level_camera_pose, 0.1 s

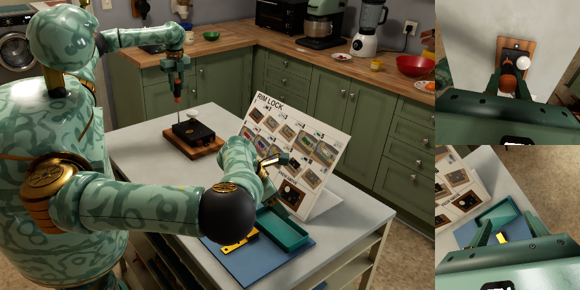R 162 624 738, 56 81 16, 26 1 -97, 70. L -161 558 1371, 0 100 -1, 86 0 52, 28. Base. Camera 797, 0 52 86, 100 0 0
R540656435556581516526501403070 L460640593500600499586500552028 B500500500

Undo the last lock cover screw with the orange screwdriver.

R541656435 L460638593500600499585500552000
